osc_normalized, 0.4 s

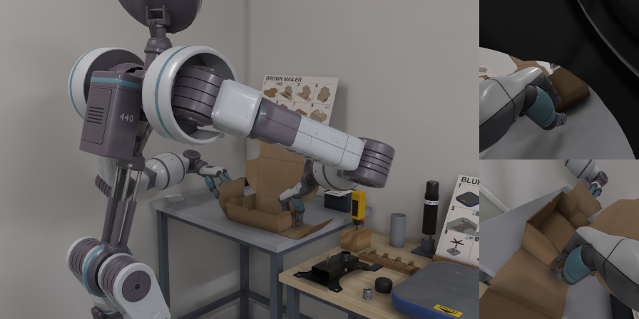R 671 13 23, 19 0 -98, -7 100 -2, 0, tips 18 43 153, 27 59 152, 6 62 152. L 629 344 62, 7 -57 -82, -9 82 -57, 15, tips 21 -33 153, 23 -83 155, 9 -54 93. Base. Camera -732 -1121 637, 69 70 -21, 71 -70 0

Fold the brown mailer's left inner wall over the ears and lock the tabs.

[0.000, 0.000, 0.000, 0.000, 0.000, 0.000, 1.00, 0.000, 0.000, 0.000, 0.000, 0.000, 0.000, 0.000, 0.000, 0.000, 0.015, -0.202, 0.118, 0.000, 0.000, 0.000, 0.63, 0.001, 0.026, -0.002, -0.003, -0.035, -0.002, 0.000, 0.000, 0.000, 0.000, 0.000, 0.000]
